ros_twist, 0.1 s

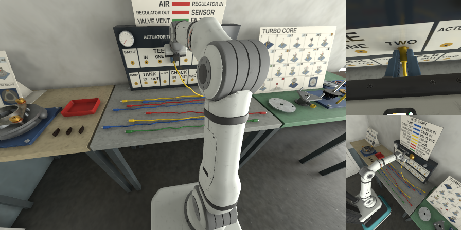R 726 34 1040, 70 0 -72, 0 -100 1, 12. Base. Camera 5 139 1278, 72 -10 -69, -14 -99 0

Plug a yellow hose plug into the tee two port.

twist: {linear: {x: 0.000, y: 0.000, z: 0.000}, angular: {x: 0.00, y: 0.00, z: 0.00}}
gripper: {position: 0.000}
cmd_vel: {linear: {x: 0.000, y: 0.000}, angular: {z: 0.00}}
